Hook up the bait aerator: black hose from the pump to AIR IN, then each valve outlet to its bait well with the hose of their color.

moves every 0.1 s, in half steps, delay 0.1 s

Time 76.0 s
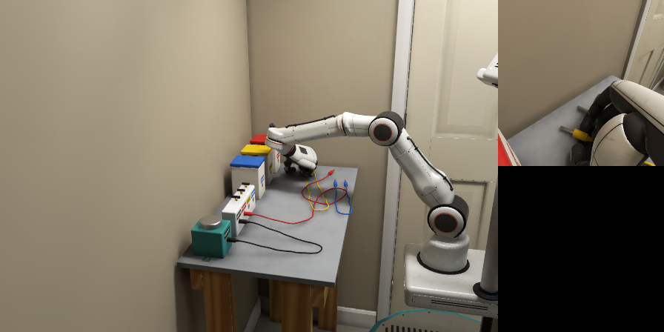C521 R547695725488585551598500522011t524544655i525590657m509562605r486557594l470555584e611621631

R503506500i500500499
Rt500503500
R501500498
Rt500503500
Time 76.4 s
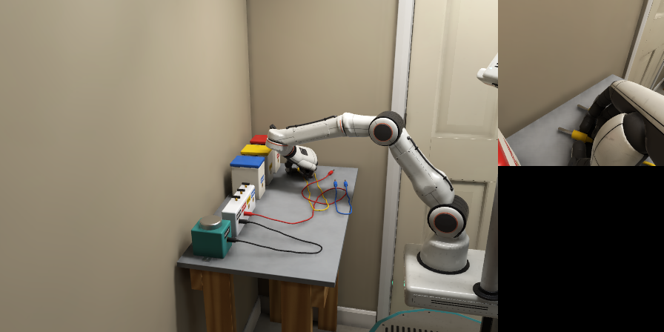C521 R547696725488585551597500522005t525549655i525588656m509562606r486557594l470555584e611621631

Rt500504500
R503498500
Rt500503500
Rt500503500
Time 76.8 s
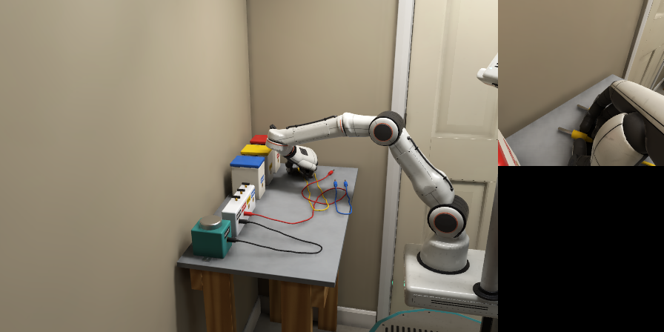C521 R547696725488585551597500522001t525553655i525589656m509562606r486557594l470555584e611621631

hold
Rt499502500
Rt499503500
hold
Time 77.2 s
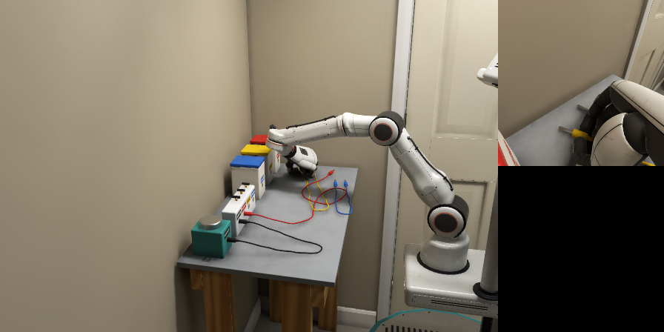C521 R547696725488585551597500522000t525555655i525589656m509562606r486557594l470555584e611621631

Rt500503499
Rt500501498i500497499m500500499r500500499
Rt501504497i501494498m500500495r500500496l501501497
Rt501505496i501492497l501501496
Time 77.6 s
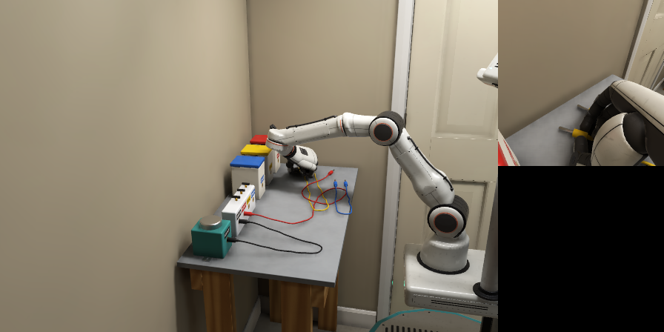C521 R547696725488585551597500522000t524557654i525588656m509562605r486557593l470555584e611621631

Rt501502499i501497499m500500495r500500496
R501496498500498500500t500502499i500497499m500500496r500500496l501501496
R498484499500490500500m500500496r500500496
R496470499499482502500t500503499m500500496r500501496l500501497
